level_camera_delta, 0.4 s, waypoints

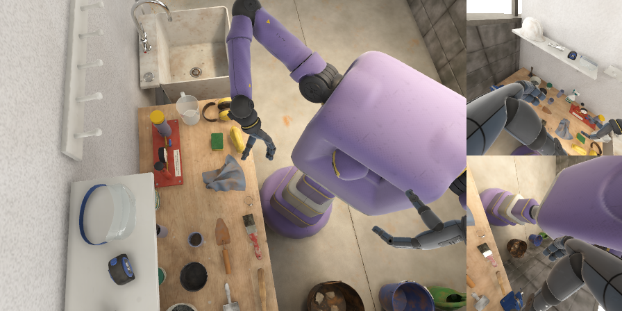R 82 922 306, -14 64 -75, 90 40 18, 83, tips 17 -11 104, 26 92 107, 7 92 107. L 349 613 74, -43 61 67, 55 -41 73, 83, tips 17 11 104, 26 -92 107, 7 -92 107. Camera 1463, 0 95 32, 100 0 0

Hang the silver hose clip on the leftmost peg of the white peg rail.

R486635503500537462500 L500500500500500500500
